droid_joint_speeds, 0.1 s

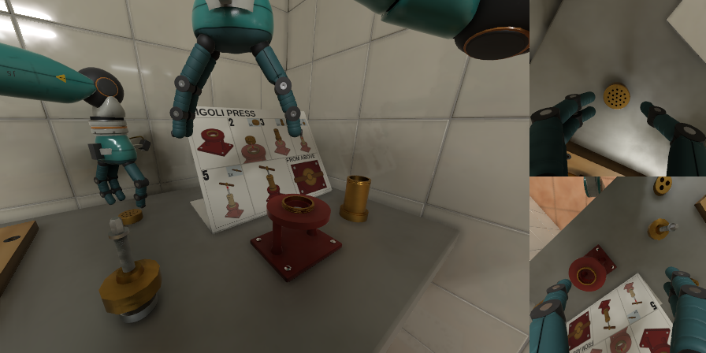R joints 103 26 -48 93 85 -115 -3, 438 35 224, 0 0 -100, 0 100 0, 126, tips 0 -75 146, 12 74 147, -12 74 147. L joints 84 65 -63 78 -95 85 -77, 577 323 56, 0 1 -100, -32 -95 -1, 63, tips 0 41 146, 12 -39 147, -12 -39 147. Torso joints 429. Base. Head 0 17. Camera 196 0 229, 96 0 -30, 0 -100 0

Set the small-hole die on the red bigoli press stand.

[0.00, 0.00, 0.00, 0.01, 0.00, 0.00, 0.01, 0.00, 0.000, 0.000, 0.000, 0.000, 0.000, 0.000, 0.000, 0.000, 0.000, -0.14, -0.07, -0.04, -0.06, -0.08, -0.17, -0.02, 0.51, 0.000, 0.000, 0.000, 0.000, 0.000, 0.000, 0.000, 0.000, 0.000, 0.000, 0.000, 0.000, 0.00, 0.00, 0.00]
